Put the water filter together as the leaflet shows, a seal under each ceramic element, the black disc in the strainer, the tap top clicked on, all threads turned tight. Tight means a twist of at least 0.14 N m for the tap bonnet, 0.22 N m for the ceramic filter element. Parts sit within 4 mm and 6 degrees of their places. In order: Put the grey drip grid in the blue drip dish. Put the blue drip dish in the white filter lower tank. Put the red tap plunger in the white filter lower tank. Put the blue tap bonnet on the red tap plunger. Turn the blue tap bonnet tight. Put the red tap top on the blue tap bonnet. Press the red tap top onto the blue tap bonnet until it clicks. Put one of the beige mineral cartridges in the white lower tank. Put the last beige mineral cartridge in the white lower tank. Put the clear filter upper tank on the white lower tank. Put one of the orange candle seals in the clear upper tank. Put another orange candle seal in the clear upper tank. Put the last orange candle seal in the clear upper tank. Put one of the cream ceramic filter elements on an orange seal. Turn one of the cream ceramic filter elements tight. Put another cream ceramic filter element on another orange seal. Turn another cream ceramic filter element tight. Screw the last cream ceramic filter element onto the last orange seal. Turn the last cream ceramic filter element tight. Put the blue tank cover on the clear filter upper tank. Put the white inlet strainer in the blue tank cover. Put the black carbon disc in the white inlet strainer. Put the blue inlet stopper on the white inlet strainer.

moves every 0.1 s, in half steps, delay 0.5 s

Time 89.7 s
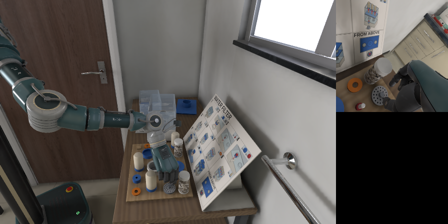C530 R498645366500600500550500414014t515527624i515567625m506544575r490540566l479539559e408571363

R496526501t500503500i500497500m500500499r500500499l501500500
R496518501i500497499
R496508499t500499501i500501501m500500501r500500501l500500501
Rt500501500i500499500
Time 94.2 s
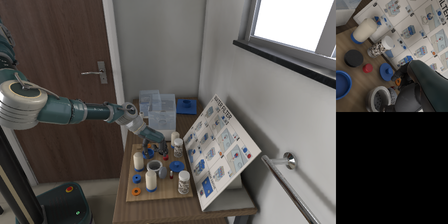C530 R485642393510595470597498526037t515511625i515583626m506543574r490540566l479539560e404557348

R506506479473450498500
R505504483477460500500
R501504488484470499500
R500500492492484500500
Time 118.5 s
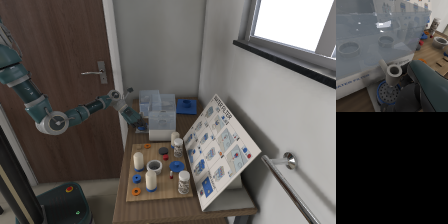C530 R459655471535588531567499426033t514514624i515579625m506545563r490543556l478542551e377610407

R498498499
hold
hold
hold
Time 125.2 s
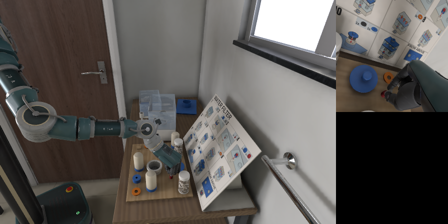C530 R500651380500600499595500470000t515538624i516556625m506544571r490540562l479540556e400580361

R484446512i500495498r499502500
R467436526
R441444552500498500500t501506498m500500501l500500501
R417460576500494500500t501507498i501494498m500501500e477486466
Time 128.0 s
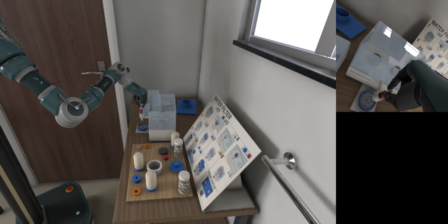C530 R460623472501600499599499489000t516538624i516556625m507544566r490542558l478541553e404593399

R498506501
R498510501
R498510499
R496510499
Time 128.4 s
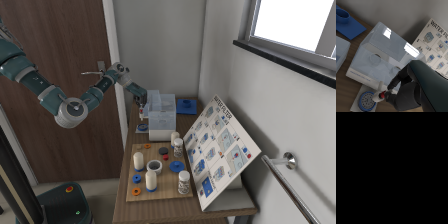C530 R460624472504600500599496489000t516538624i516556625m507544567r490541559l478540553e403594398

R498510499
R498510501
R498510501
R496510501
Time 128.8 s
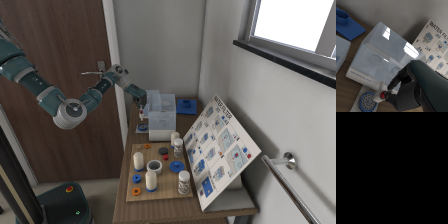C530 R460626472506600500599495490000t516538624i516556625m507544567r490541559l478540553e403594398

R496510499
R498510499
R498510499
Rt500505499r500500501
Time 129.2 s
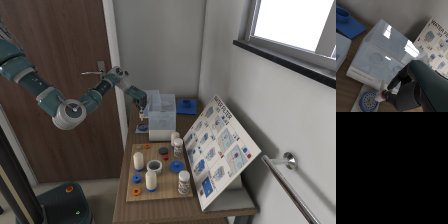C530 R460628472505600500599495489000t516538624i516556625m507544567r490541559l478540553e402595397

hold
R498500501t500506499i501494498l501500500
Rt500505499i501495499
Rt500504499i500496499
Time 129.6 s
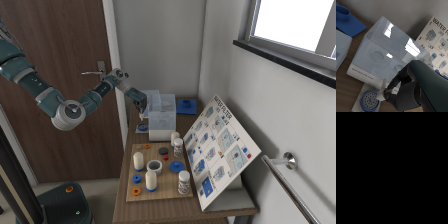C530 R460631472506600500599494489000t516538624i516556625m507544567r490541559l478540553e401595397

R498500499500498500500t500501500i500498500l499500500
Rt500499500i500500499
R498502499500498500500t500498500i500501500
Rt500498500i500502500
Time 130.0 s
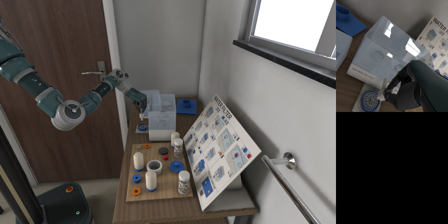C530 R460631472506600500599494489000t515538624i516556625m507544567r490541560l479540554e401595397

Rt501498500i500503500
R496494501t501498500
R496480501500502500500t500498500i499503500m500500502r500500502l501500502
R498464499m500500505l501500503
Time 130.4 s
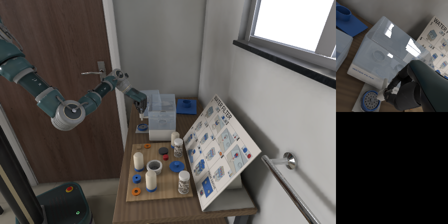C530 R460631472505600500599495491000t515536625i516557625m507544567r490541560l478540554e401595397

R497446495500502500500t499499500
R494440479498502499500t500498500i500502500m499500505r500500502
R481464442496500501500t500492500i500507500m499500502r500500502l500500502e504484449
R470494404491500502500t500487500i500513500m500500502r500500502e491484410
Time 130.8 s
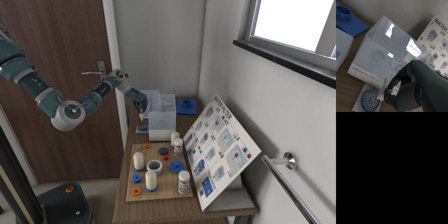C530 R460630472505600500599495490003t516534625i516560625m507544567r490541560l478540554e401595397

R466508382491500504500t500485500i500514500m500500501r500500502
R466510380491500504500t500490500r500500502
R473512380491500504500l501499501
R481514380489500503500r500499501
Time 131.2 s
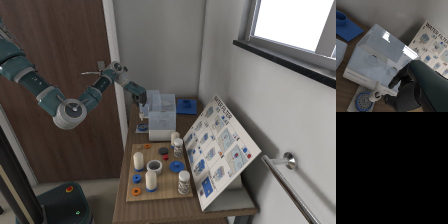C530 R458620467505600499599495490007t515531625i516563625m506544573r490541563l478540557e403593393

R492518379489500503500r500499501e474434395
R502520380489502503500l500500501e479422400
R512522379491502504500
R522524381491500504500
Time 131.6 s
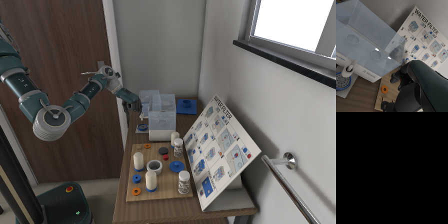C530 R452622441503600492599496490028t515517625i516577625m506543574r490541565l478540558e398588369

R532526384491500504500
R537528388489500501500
R535528394491500502500
R532528405491500502500e500448479
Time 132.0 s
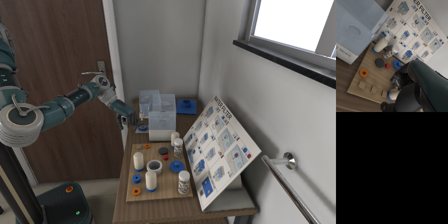C530 R453626414501599485599497490029t515516625i516577625m506543574r490540566l479539560e393572348

R525532428
R516540451496502501500
R506546471
R503546484498500499500
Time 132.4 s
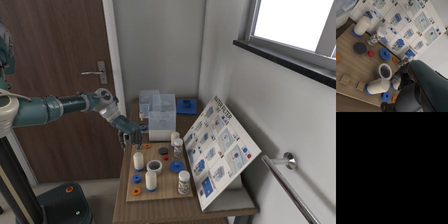C530 R460632390499598479600499490029t515516625i516577625m506543574r490540566l478539560e391557338

R499542496
R498532499
R498516501
hold
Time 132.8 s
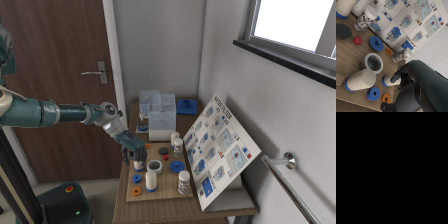C530 R465641378497597475599500489029t515516625i516577625m506543574r490540566l478539560e390556337

hold
R498510501
R498522501t500503500i500498500
R498530501t500504500i500497500
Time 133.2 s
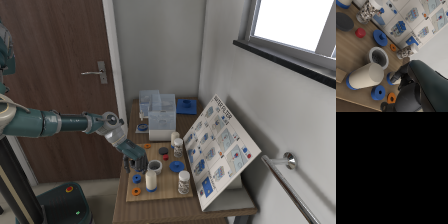C530 R465648377498597475599500490029t515516625i516577625m506543574r490540566l478539560e388563339

R498530499t500509499i500492499m500500498r500500498l500500498
R498528501t500502500i500499500m500500501r499500500l500499500
R498520501t500506499i500494499m500500499r500500499l501500499
Rt500501500i499500500m500500501r500500501l501500501
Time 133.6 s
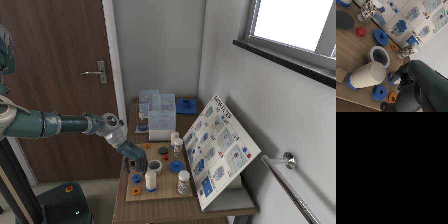C530 R465650377498597475599500490028t515517625i516577625m506543574r490540566l478539560e388565340

R498502499t500504500i500494500
Rt500499500i500501500
Rt500505499i500495499m500500499r500500499l500500499
Rt501511498i501490498m500500497r500500497l500500497
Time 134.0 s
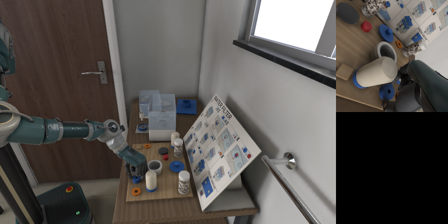C530 R465656377498597475599500490019t515524624i516571625m506543574r490540565l479539559e386570342

Rt501513497i502487497
Rm500500497r500500497l501500497
Rt501513497i502487497m500500497r500500497
Ri501487497m500500497l501501498
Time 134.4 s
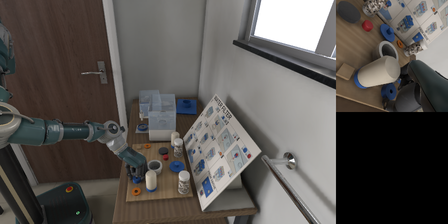C530 R465657377498597475599499490018t515524624i515570625m506543574r490540566l479539559e386570342

R498496501m500500497r500500497l500500498
R498484501
R498466499m500500497r500501497l500500498
R500442500e516448480
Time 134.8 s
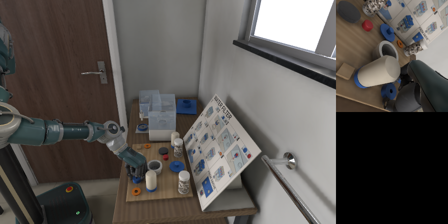C530 R465657377498597475599500490015t515526624i516569625m506543570r490540562l479539556e386570342

R499422504500498500500m500500497r500501498l500501498
R498408520500484500500
R494408542500468500500m500501498r499501499l500501499
R491430568500452500500
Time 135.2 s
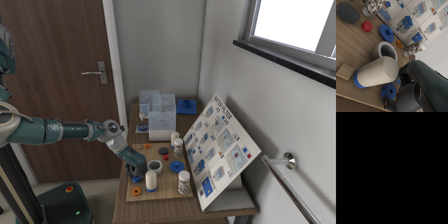C530 R465652377498597475599499490015t515526624i516569625m506543566r490540558l479540553e387568341

R491458583499442502500e531440507
R492472585499438502500m500501500r500501499l500501499e524464509
R492474585500438500500e518480509
R491474587502438501500e512494508
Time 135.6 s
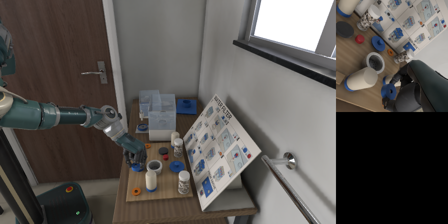C530 R465636381501597475600499501015t515526624i516568625m506544564r490541557l478541552e392549336

R491474587502438501500e517500513
R492478585502436501500e511516512
R494482586500436500500e511532514
R494484586502436499500e511546520
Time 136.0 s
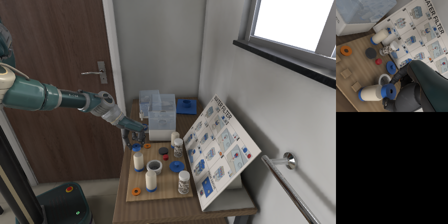C530 R463628401512597477587500549016t515526624i516568625m506545563r490542556l478542551e397541338

R494484586502438499500
R492488585500438500500
R493490588500436500500
R491492587502434501500
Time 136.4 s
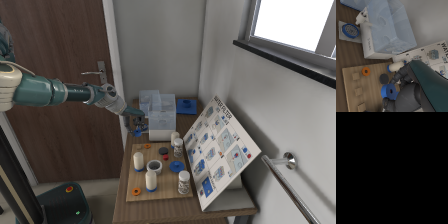C530 R462624419520597484556501583016t515526624i516568625m506545563r490542556l478542551e400544340

R492494585502436499500
R492496585501436498500
R492496585500436500500
R494496584500436500500
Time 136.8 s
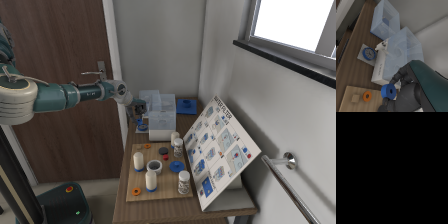C530 R462622435524597494520502598016t515526624i516568625m506545563r490542556l478542551e404556348

R495498582501438498500
R493500575501444498500
R492504562500452500500
R495514538500470500500
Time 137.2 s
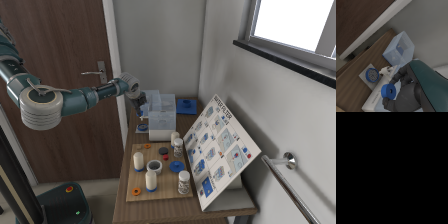C530 R460621456523597507468501595016t515526624i516568625m506545563r490542556l478542551e410569364

R497520516
R498516501499498498500
hold
R496500499500500500500
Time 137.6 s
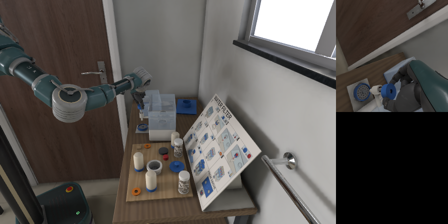C530 R459622471519597516434501576016t515526624i516568625m506545563r490542556l478542551e417574384

R498498501
hold
R498498499
R497500495502500501500
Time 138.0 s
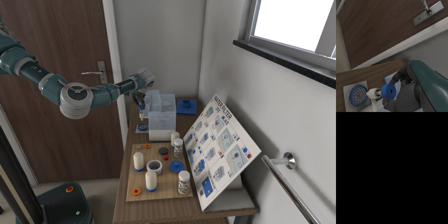C530 R459625472519597515433502574016t515526624i516568625m506545563r490542556l478542551e417575387

R498502493
R497506495502500501500
R496508499
R498510501
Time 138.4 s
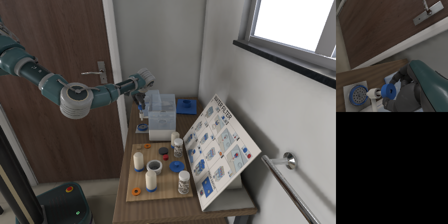C530 R460625472519597516433501574016t515526624i516568625m506545563r490542556l478542551e417575387

R498510501
R498510499
R496508499
R496508499
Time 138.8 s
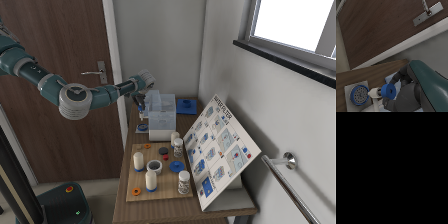C530 R459626471518597517433499574016t515526624i516568625m506545563r490542556l478542551e417576387

R496510501
R498510501
R498510501
R498508499
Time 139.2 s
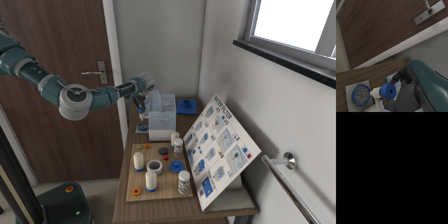C530 R460628471518597517433500574016t515526624i516568625m506545563r490542556l478542551e416576387

R496510499
R496510501
R498508501
R498504501
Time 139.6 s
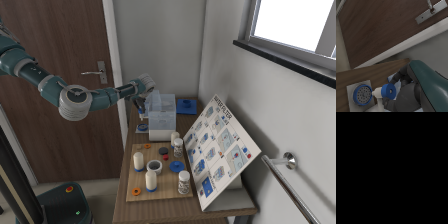C530 R460631471518597517433500574016t515526624i516568625m506545563r490542556l478542551e416577388

hold
R498500501
hold
hold
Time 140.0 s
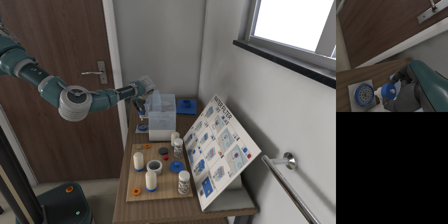C530 R459633471518597517433500574016t515526624i516568625m506545563r490542556l478542551e416578388

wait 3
R498500501500504500500
R498500501498522499500
R498500501496544499500i501489497r500501500
R497500503496568499500
R497500503498584499500
R497500503502588501500
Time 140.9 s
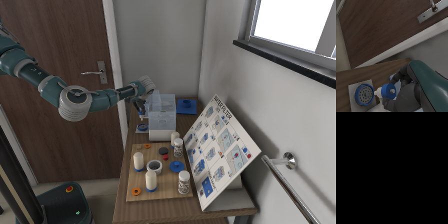C530 R459633471518597517433500574016t515526624i516568625m506545563r490542556l478542551e415578388

R499500504502584499500
R499500504501582498500
R500500506501582498500e468546518
R501500504501586498500
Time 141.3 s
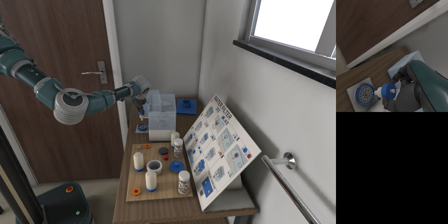C530 R459633471523597507464502593016t515526624i515568625m506545563r490543556l478542551e412579380

R501500504501592498500
R503500503499602498500
R503500503499606498500
R504500501499592498500
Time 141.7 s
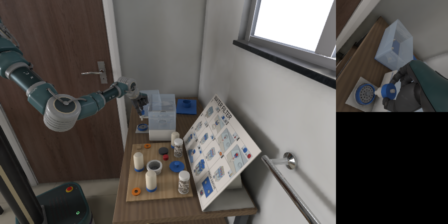C530 R459633472523597493524501597016t515526624i515568625m506545563r490543556l478542551e407585379

R502498501498568499500t502510498i501492499
R501498498498520499500t501504499i500497499
R499500498498472499500t501500500i500501500
R497500497498426499500t500499500
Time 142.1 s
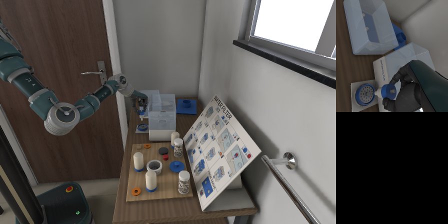C530 R459633472514597480580500560016t515525624i515568624m506545563r490543556l478542551e399597394

R495500496500398500500t499499500i500502500e532454399
R493500496500392500500
R495498496502396501500
R494498498502404501500
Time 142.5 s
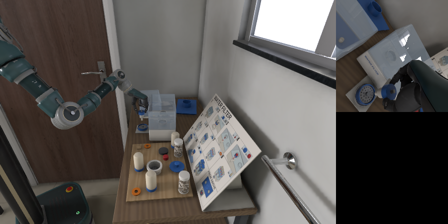C530 R460633472508597476595500531018t515524624i515568625m506545563r490543556l478542551e397599400

R497496497502412501500
R497496495502414501500
R499496496501414502500e527470506
R499496496501410502500t500499500m500499502r500499501l500499501
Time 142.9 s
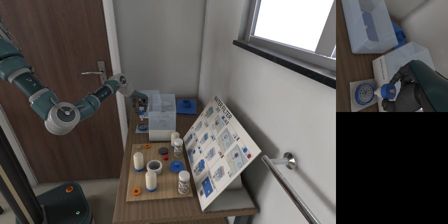C530 R460633472521597485553502585020t515523624i515571625m506545563r490543556l478542551e404588382

R497496497501406502500
R499496498502412501500t500502500i500502501m500499511r500497510l501497509
R498496499502424501500t501506499i501498500m500499509r500498509l501498508
Rt501510498i501493499m500500504r500499504l501499504
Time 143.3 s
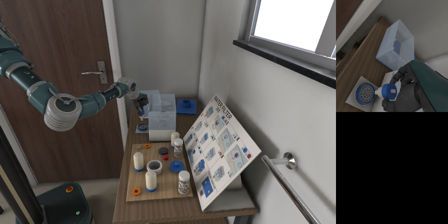C530 R460633471525597500492502600020t515523624i515571625m506545563r490543556l478542551e412578378

R496496501500510500500t501513497i502488497m500500497r500500497l501501498
R496498501500554500500i501490498r500500497
R495498503500582500500t501512497m500500497r500500497l501501498
R495498503500596500500m500500497r500500497l500500498e470512445
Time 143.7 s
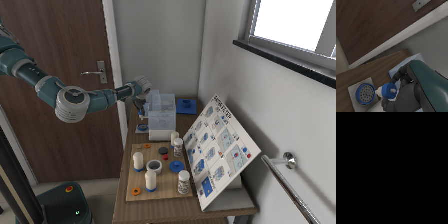C530 R460633471519597515434502575020t515523624i515573625m506543570r490540562l478539556e417577389

R496498505501596498500i501490498m500500497l500500498e465524463
R498498506501592498500t502511498m500500497r500501497l500500498
R498498506501588498500e466540501
R498498506501588498500m500501497r500501498l500501498
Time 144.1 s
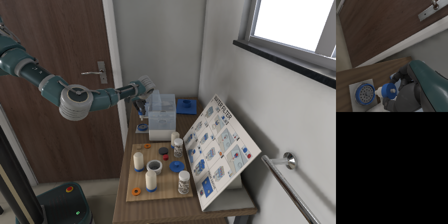C530 R460633471520597512445501584015t515526624i516569625m506543569r490540562l479540556e414578383

R500498506501592498500
R502498507501600498500
R503498505499610496500m500501499r499501499l500501499
R503498503499608496500
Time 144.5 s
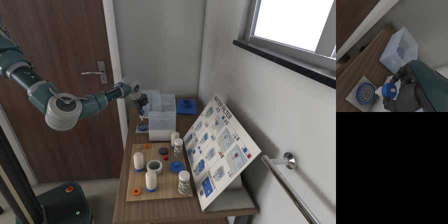C530 R460633471523597494517502599015t515526624i516570625m506544565r490541558l479540553e407583378

R503498503499590498500
R502498501499554498500t501508498i500495499
R500496500499502498500t500501500i500499500
R498496499501454498500t501500500i500501500
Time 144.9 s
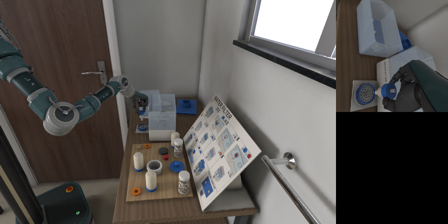C530 R460633472516597482570501571016t515526624i516569625m506544563r490541557l478541552e399596391

R497498497500414500500t500499500i500502500
R495498496500394500500i500502500
R495498496500392500500
R495498496502400501500
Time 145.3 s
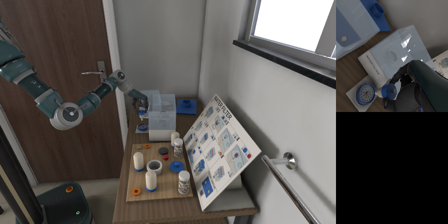C530 R460633472508597476595500530018t515525624i516569625m506545563r490542556l478542551e396600402

R497498497502408501500t500499500m500499501r500499501l500499501
R497496497502412501500
R497496497502412501500
R499498496502410501500t500498500m500499505r500500504l501499503
